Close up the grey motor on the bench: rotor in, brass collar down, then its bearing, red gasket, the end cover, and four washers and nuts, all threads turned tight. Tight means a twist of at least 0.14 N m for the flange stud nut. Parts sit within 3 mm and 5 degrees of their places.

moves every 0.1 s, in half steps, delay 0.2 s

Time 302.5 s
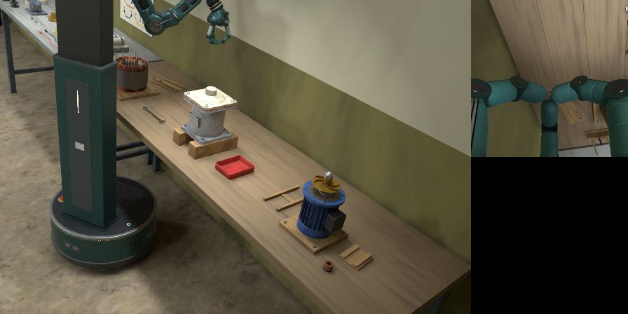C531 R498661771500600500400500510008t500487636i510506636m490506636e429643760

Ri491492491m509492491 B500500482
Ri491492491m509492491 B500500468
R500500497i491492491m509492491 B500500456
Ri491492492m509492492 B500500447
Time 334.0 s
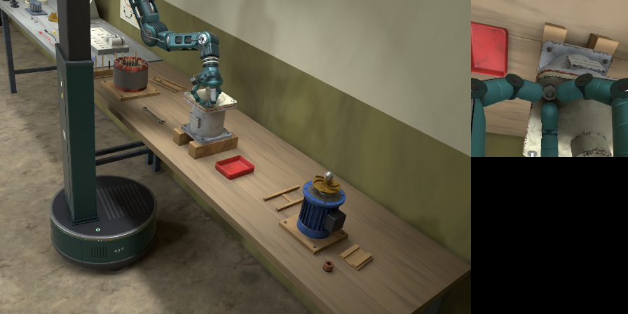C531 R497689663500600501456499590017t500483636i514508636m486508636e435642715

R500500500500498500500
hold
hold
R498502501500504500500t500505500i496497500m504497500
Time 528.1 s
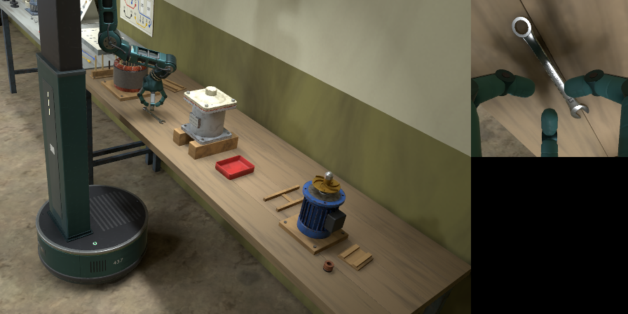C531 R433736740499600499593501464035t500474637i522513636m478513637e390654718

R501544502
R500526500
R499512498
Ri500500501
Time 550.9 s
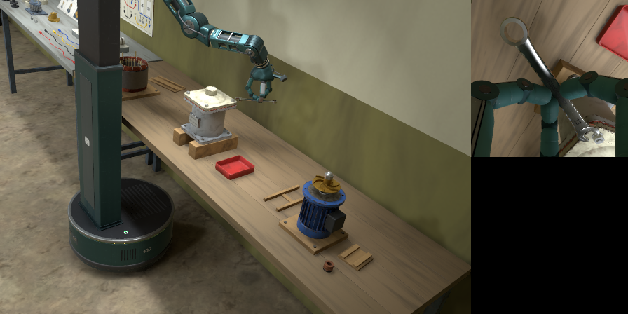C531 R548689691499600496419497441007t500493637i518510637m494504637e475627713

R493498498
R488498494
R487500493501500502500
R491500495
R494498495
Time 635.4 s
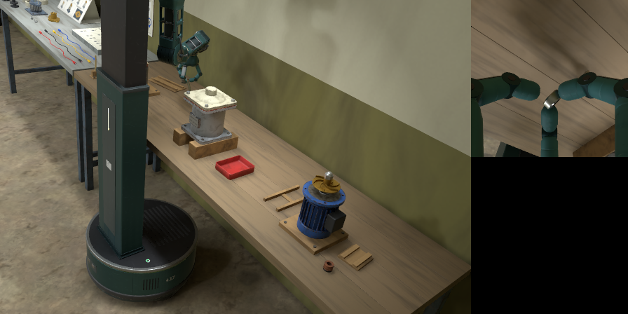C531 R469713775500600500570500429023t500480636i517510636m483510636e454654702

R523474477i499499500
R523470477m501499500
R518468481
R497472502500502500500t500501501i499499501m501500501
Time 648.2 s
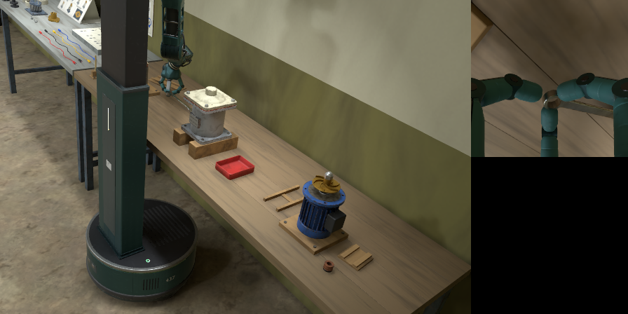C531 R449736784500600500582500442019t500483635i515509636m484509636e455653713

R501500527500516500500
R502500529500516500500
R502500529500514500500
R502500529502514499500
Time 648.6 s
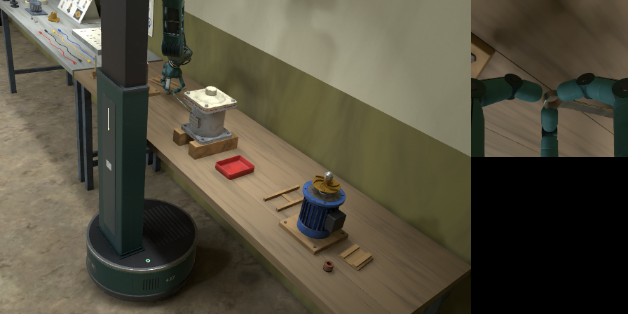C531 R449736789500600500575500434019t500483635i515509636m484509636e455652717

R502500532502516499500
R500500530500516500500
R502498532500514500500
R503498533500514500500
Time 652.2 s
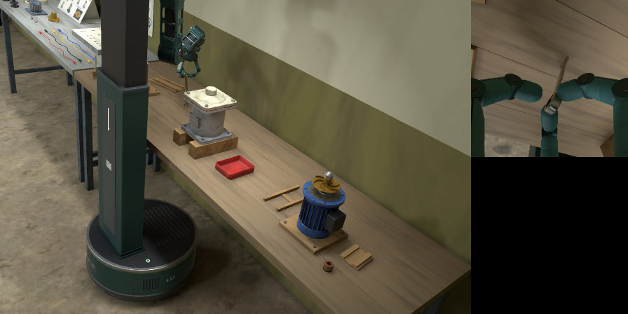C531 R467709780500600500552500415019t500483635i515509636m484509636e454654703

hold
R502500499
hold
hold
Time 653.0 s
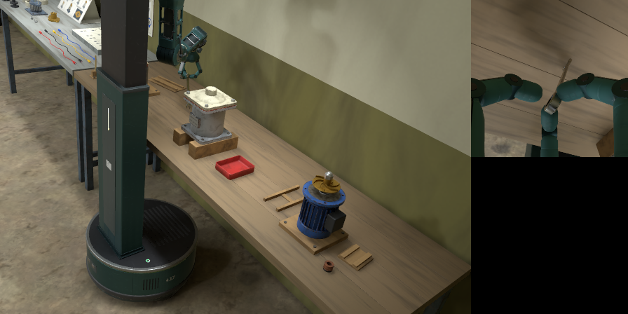C531 R468709777500600500552500415019t500483635i515509636m484509636e454654701

hold
R498498504
R495496506501500502500
R491494512504500502500
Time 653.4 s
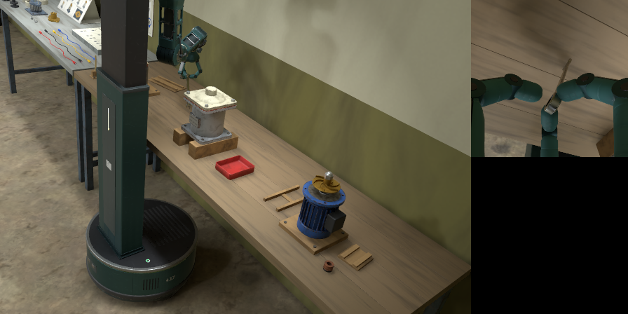C531 R468709777500600500552500415019t500483635i515509636m484509636e454654701

R487492515507500502500
R483492521508498504500
R478494524509498508500
R478496527512496509500
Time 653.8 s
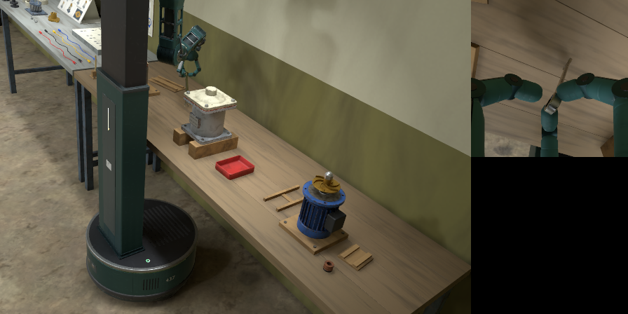C531 R466707780499600503552504415019t500483635i515509636m484509636e454654701

R478498527512496509500
R476498528513494507500
R476498528513494507500
R476498528513494510500
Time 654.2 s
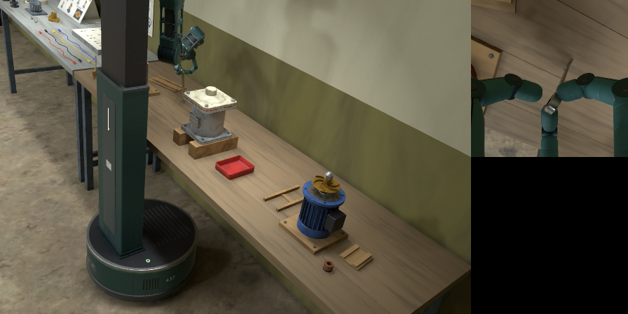C531 R461707786492599511554514417019t500483635i515509636m484509636e454654702

R478498527513494510500
R479498529515494509500
R478498527513496507500
R480498526512496509500
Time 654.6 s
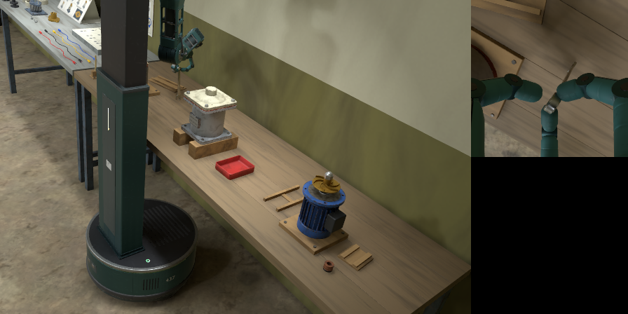C531 R456706793485597520557525421019t500483635i515509636m484509636e455654704

R480500523513494510500
R480500523513494510500
R481500525513496510500
R483500521512496509500
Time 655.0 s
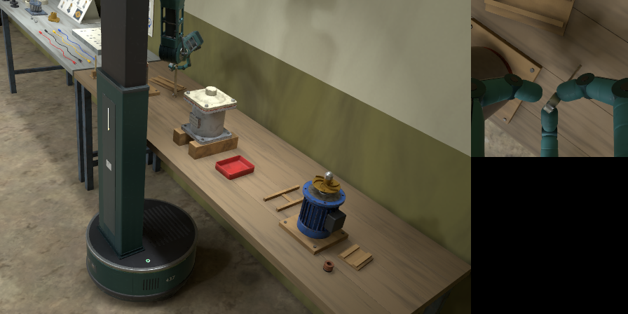C531 R451706798478593529557536427019t500483635i515509636m484509636e455654706

R487500515508498507500
R490500510506498505500
R495500506
hold
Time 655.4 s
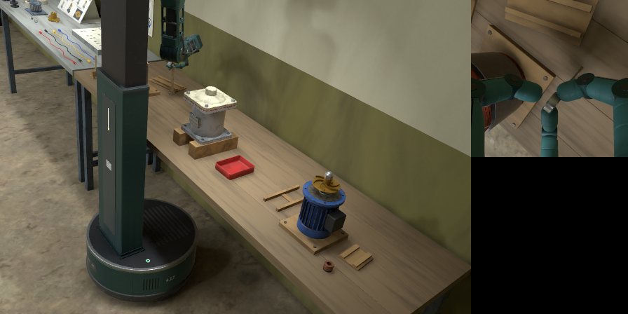C531 R447706803472589535557545431019t500483635i515509636m484509636e456654708

hold
hold
hold
hold
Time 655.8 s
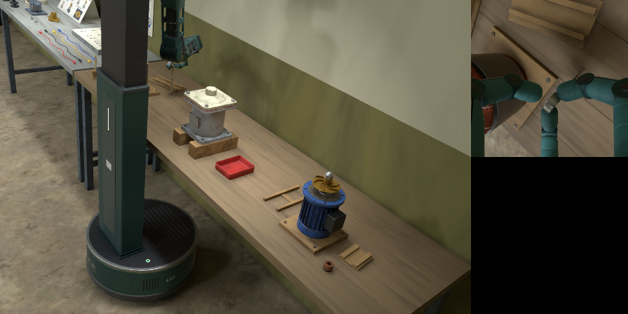C531 R447706804471589536557546432019t500483635i515509636m484509636e456654708

hold
hold
R500500500
R500502500
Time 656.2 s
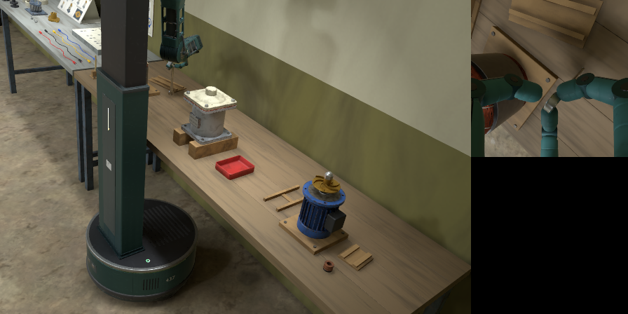C531 R447706804471589536557546432019t500483635i515509636m484509636e456654708

R500504500
R500504500
hold
hold
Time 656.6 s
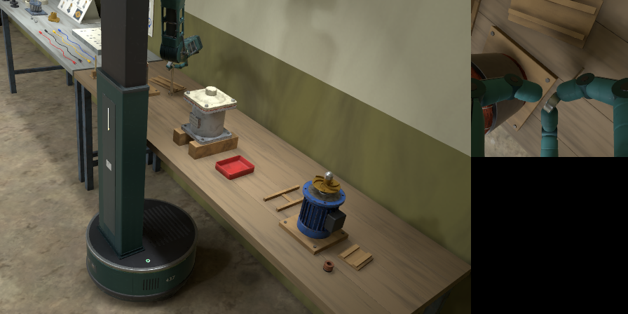C531 R447707804471589536557546432019t500483635i515509636m484509636e456654708

hold
R500500500
R500502500
hold
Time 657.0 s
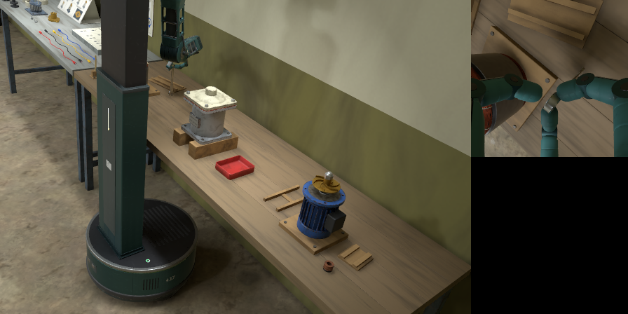C531 R447707804471589536557546432019t500483635i515509636m484509636e456654708

hold
R502500496501500502500
R505502491
R512502486
R517502479
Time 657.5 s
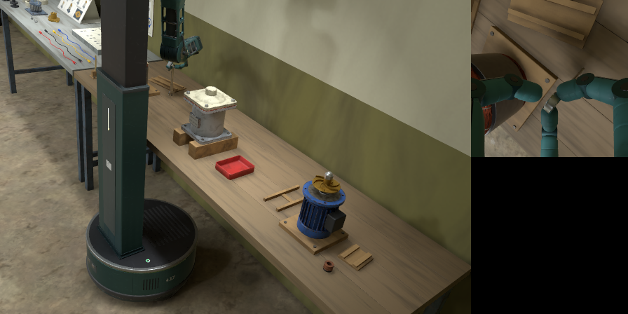C531 R447707803470588536556547432019t500483635i515509636m484509635e456654708

R520504474
R522506473
R520508474
R520510474
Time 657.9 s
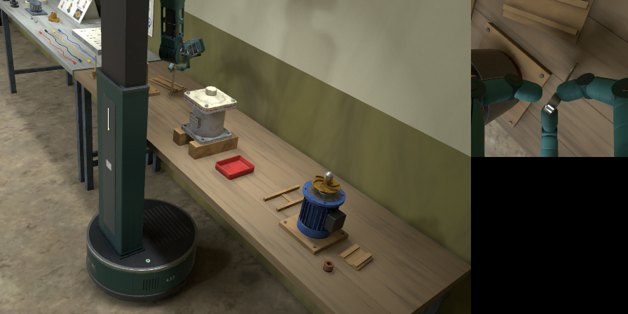C531 R451708799470588536556547432019t500483635i515509635m484509635e455654705

R520510474
R522512476
R520514477
R519516475
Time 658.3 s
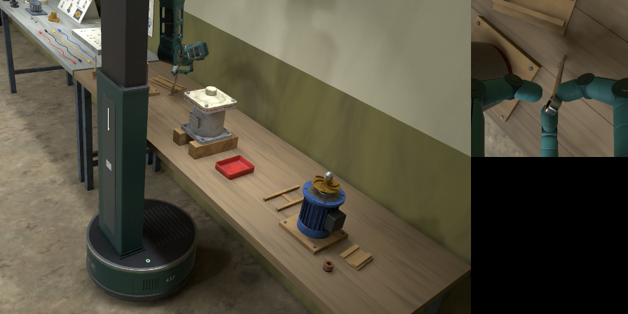C531 R455709793470588536556547432019t500483635i515509635m484509635e455654702

R519518475
R519518478
R519520478500500500500
R517520479
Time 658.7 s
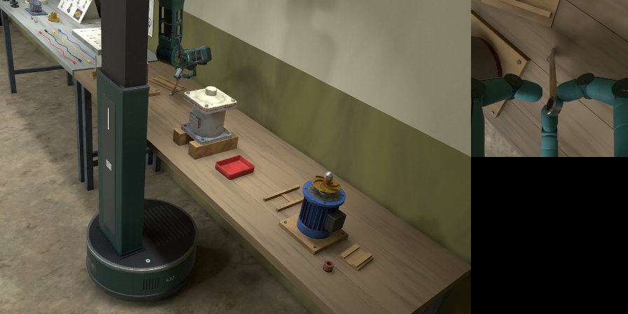C531 R460713788470588536556547432019t500483635i515509635m484509635e454654700

R515520481
R515520483
R511514489
R507508492
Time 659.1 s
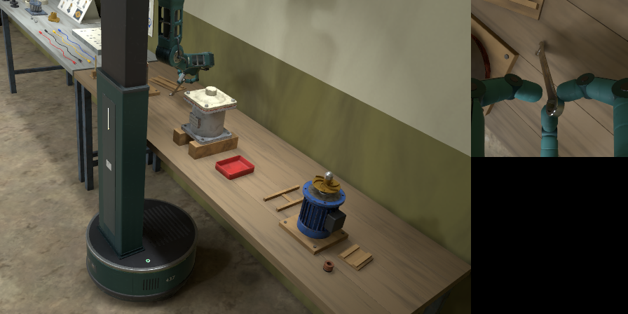C531 R463716784470588537556547432019t500483635i515509635m484509635e454654700

hold
hold
hold
R502504499
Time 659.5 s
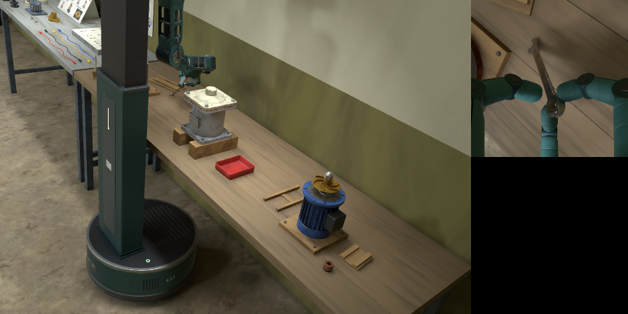C531 R465719782470588536556547432019t500483635i515509635m484509635e454654700

R504508495
R508514491
R510520487
R512524486501500502500
R512526486
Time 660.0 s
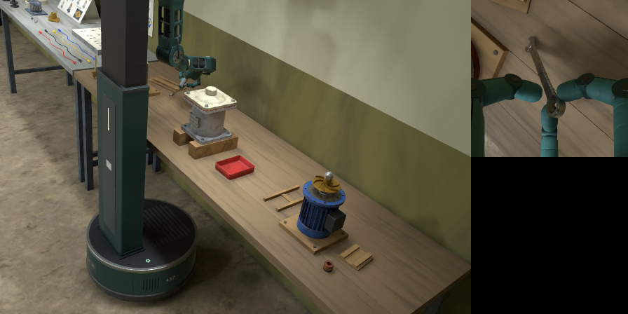C531 R466721781470588536556547432019t500483635i515509635m484509635e454654700

R511528489501500502500
R508528491501500502500
R505528494501500502500
R502528496503500500500
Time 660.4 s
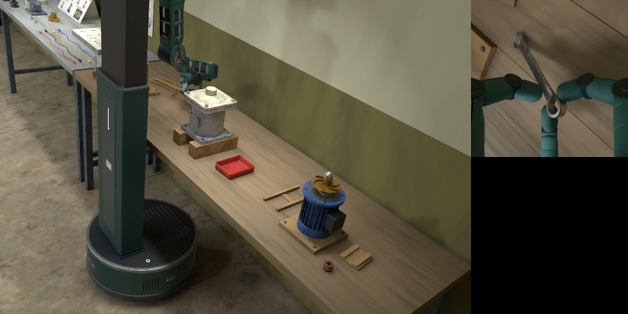C531 R468726778469588537556548432019t500483635i515509635m484509635e456654702

R500526500
R498524501501500502500
R498522501
R498520501501500502500
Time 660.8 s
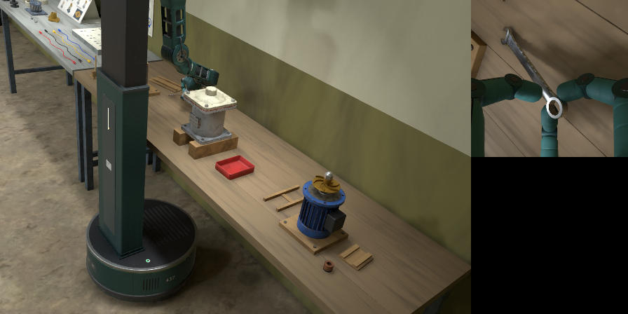C531 R469733777468586539555550433019t500483635i515509635m484509635e459654704

R498518504
R498518501501500502500
R498516501
R498514501501500502500
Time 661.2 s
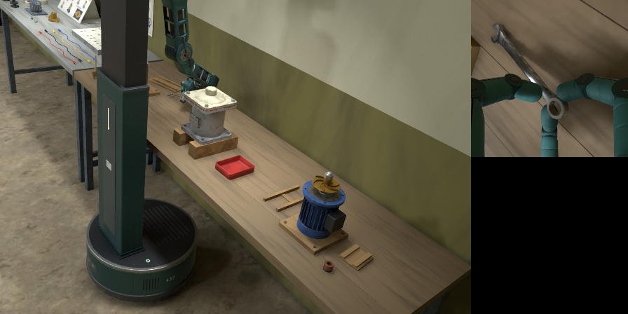C531 R468737777467586540554552434019t500483635i515509635m484509635e462653708

R498512504
R500512503
R498512501
R498510501
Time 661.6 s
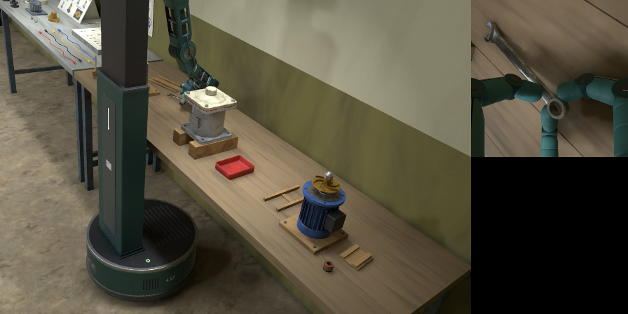C531 R468740778466585541554553434019t500483635i515509635m484509635e465652711

R500510500
R500508500
hold
hold
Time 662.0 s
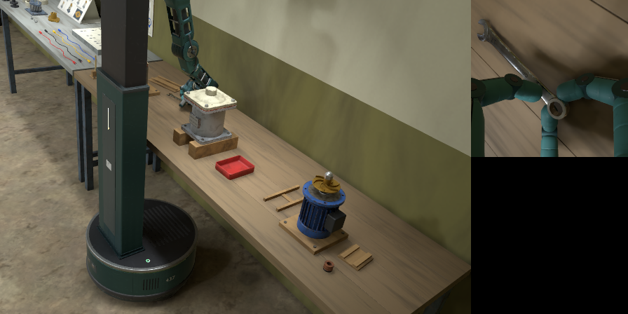C531 R468743778466585540554553434019t500483635i515509635m484509635e468651714

hold
R500500500t500499500i497498498m503498498
Rt500496501i501501500m499500500
Rt500493502i506503501m495503501
Rt500492502i507504501m494504501
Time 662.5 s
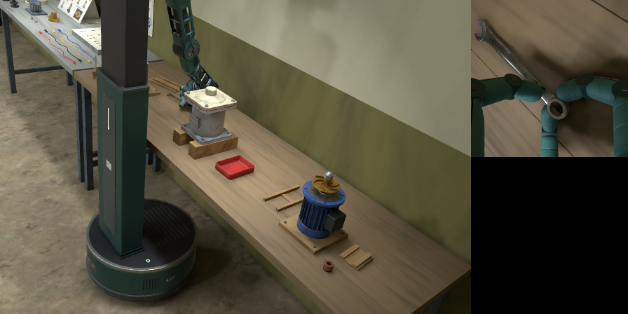C531 R468743778466585540554553434019t500482635i515509635m484509635e469651714

Rt500495501i507504501m494504501
Ri503502500m497502500
hold
hold
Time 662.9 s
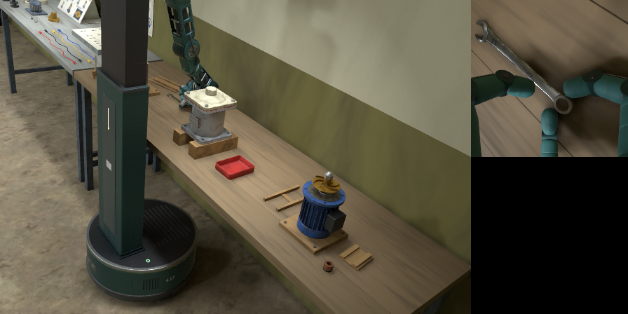C531 R468743778466585540554553434035t500474637i522513637m478513637e469651715

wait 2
R500494500
R500484500
R498474501498498497500
R495466506493492490500
R490466510488486484500
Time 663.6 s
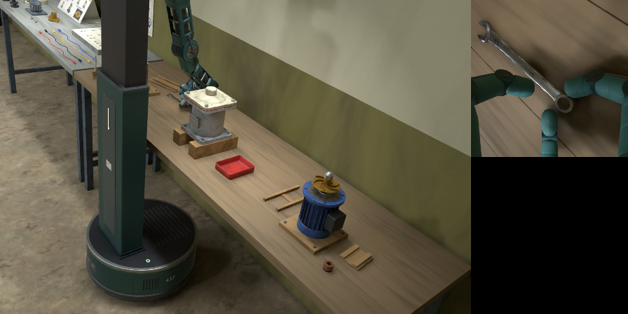C531 R468742778466585540554553434036t500474637i523513636m477513636e467652713

R488468514484484479500
R486470518480482477500
R486472518480482477500
R488472517480482477500
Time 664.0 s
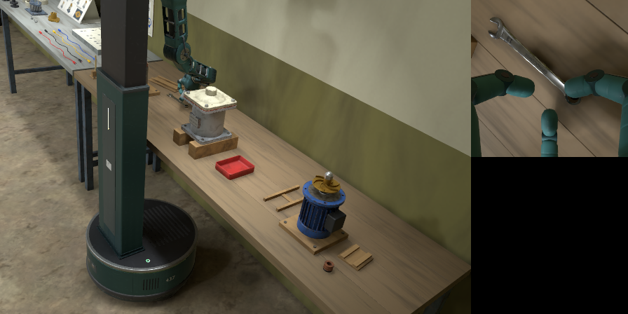C531 R466735780473591530565541436036t500474637i523513636m477513636e460653707

R488472517480480477500
R488472517482482476500
R487474515483484478500
R490480513485486484500
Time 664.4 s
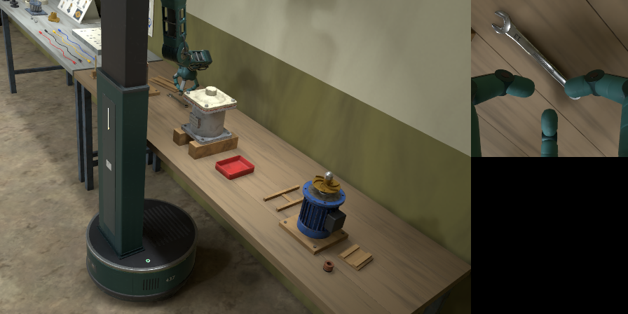C531 R464729783486598512579518441036t500474637i523513636m477513636e458653710

R493486508490490490500
R497492502494496495500
hold
R500500500500500500500
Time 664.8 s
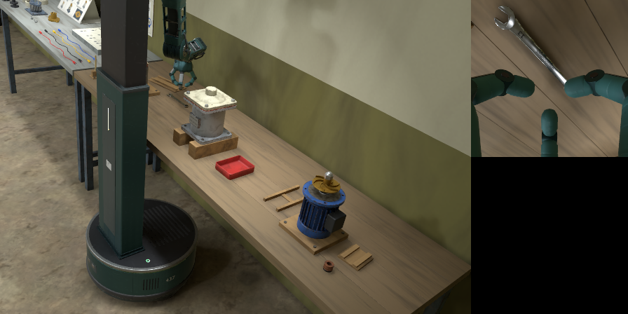C531 R462725785498600502586502448036t500474637i523513636m477513636e458653714

hold
hold
R504498502502494496500t500501500i499500500m501500500
R507494502504486492500
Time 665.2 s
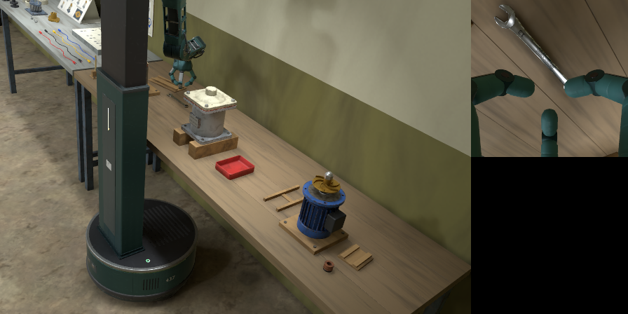C531 R462724785500600500586500449036t500474637i523513636m477513636e458652715

R512490503505476486500
R519490505505466481500
R522492509505456476500
R520494510505452476500
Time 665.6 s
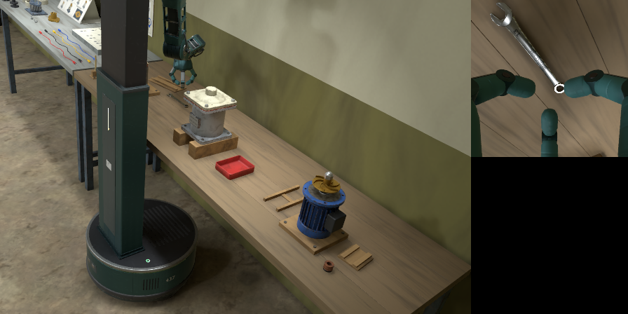C531 R464723786507600503592494461034t500475637i522513636m478513636e458652715

R519494511505450476500
R517494512505450476500
R515494513503448478500
R511494514503448480500
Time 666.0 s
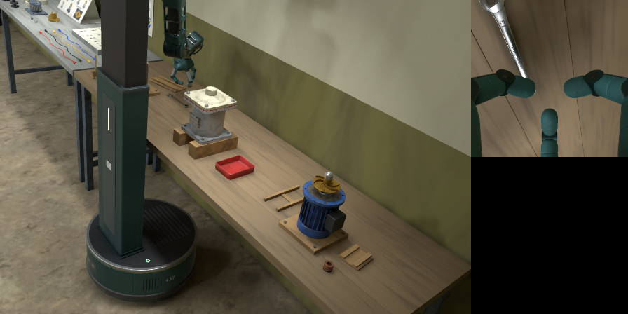C531 R469721788521597511598480491034t500475637i522513636m478513636e458652717

R507494515501448482500
R504494515501448482500
R502496516499446483500
R498496514499446486500
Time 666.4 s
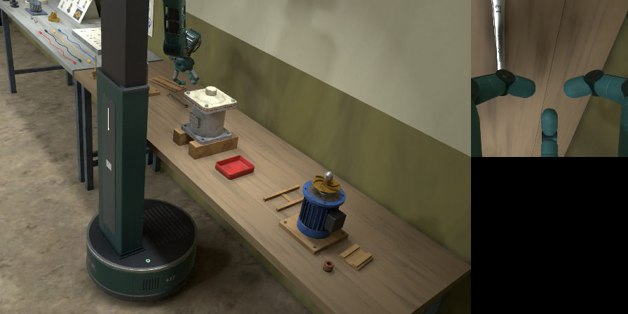C531 R471720792529593524590465528034t500475637i522513636m478513636e457652719

R495494514499446486500
R494494512499446486500
R491496512497446487500
R489496511494446489500
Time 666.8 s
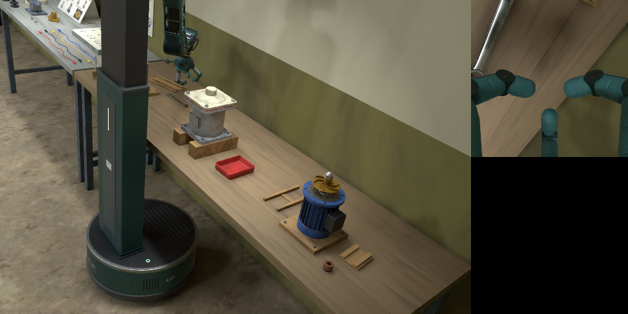C531 R471719796527589537563455564034t500475637i522513636m478513636e457651721

R487496510494446489500
R485498507493446488500
R485500504491446489500
R484498502490446490500
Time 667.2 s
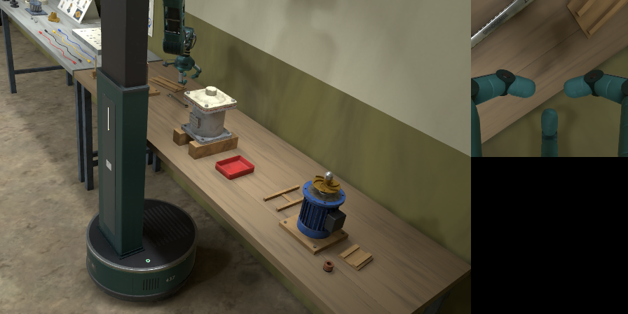C531 R468718798518588543528454584034t500475637i522513636m478513636e456651723

R484498499488446491500
R485500497488446491500
R485502494488446491500
R487502493485448491500
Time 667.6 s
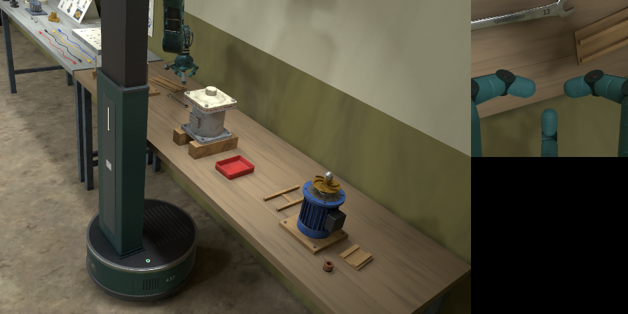C531 R464718798507591541488460591034t500475637i522513636m478513636e455650725

R488502491484448492500
R489502489483448491500
R490504487483448491500
R492506486480448490500
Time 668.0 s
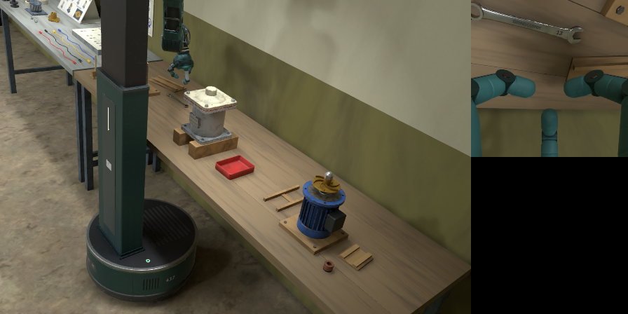C531 R462718796498595532451471582034t500475637i522513636m478513636e453650726

R498508484478448491500
R501510484477450490500
R502516483479456489500
R503520485480462490500
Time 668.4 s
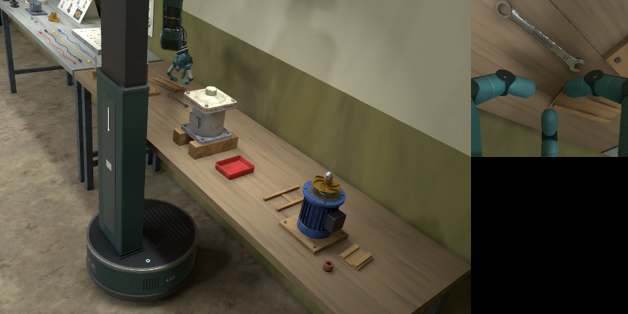C531 R460720793495598518424485563034t500475637i522513636m478513636e452649729

R503518488485472494500
R503514490489482496500
R501508494
hold
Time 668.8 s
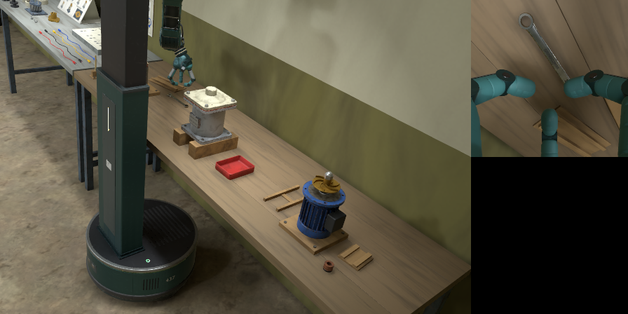C531 R461724789499600502408499538034t500475637i522513636m478513636e450648731

hold
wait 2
R500506500
R500518500e500518500
R500532500e500536500
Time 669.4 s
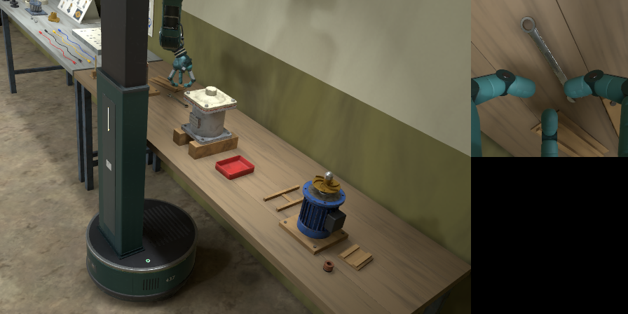C531 R461724788500600500407500537034t500475637i522513636m478513636e450647732

R502540499e500544500
R501534502e500538500
R500522500e500524500
hold
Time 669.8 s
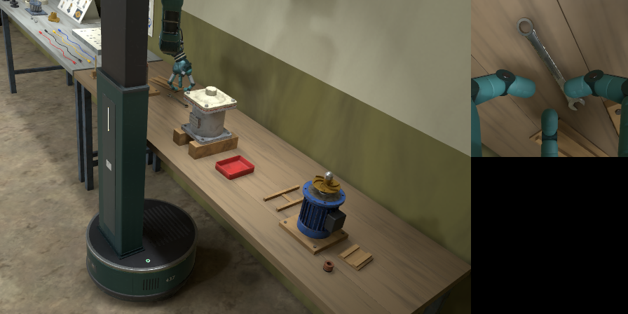C531 R461731788500600500407500537034t500475637i522513636m478513636e450653732

R500500500
hold
hold
R500508500
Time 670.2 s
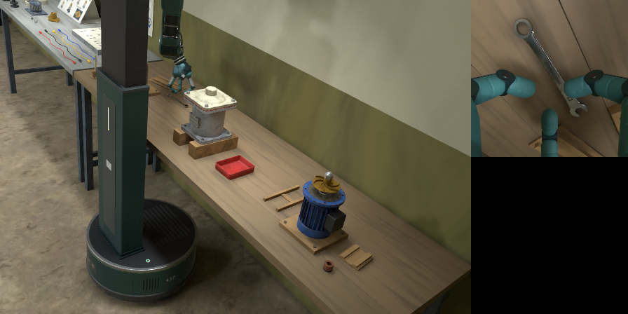C531 R461733788500600500407500537034t500475637i522513636m478513636e450656732

R500518500502500499500
R497532500504500495500
R497544500505500494500
R497544500504500495500
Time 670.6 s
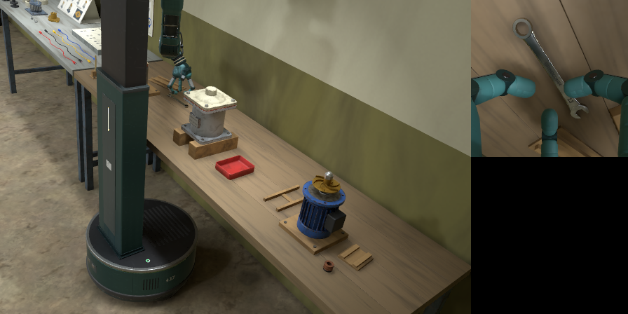C531 R461735788500600501407500537034t500475637i522513636m478513636e450656732

R500536500
R500524500502500499500
R500516500
R500508500
